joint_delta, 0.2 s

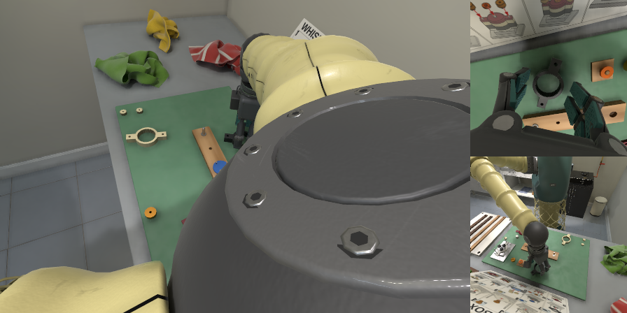R joints 111 22 50 80 117 65 93, 878 -108 874, 1 0 -100, -76 -65 -1, 75. Torso joints 586. Base. Camera 498 -362 1361, 49 35 -80, 70 -71 12

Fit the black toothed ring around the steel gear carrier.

R492499497500495492502500 B500500500
